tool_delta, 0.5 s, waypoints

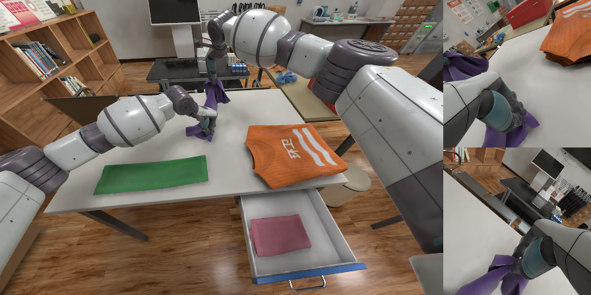R -44 351 772, 3 100 -9, -27 10 96, 0, tips 22 48 154, 29 67 154, 5 66 155. L -63 514 559, 0 100 -1, -63 -1 -78, 0, tips 21 -48 153, 35 -60 154, 6 -59 152. Base. Head -6 49. Camera 1349, 0 75 66, 100 0 0

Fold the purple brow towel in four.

R500503494501500500500t503529488i500483493m501490495 L507511499500500499500t504473489i493517492m500505498 B500500500 E500500
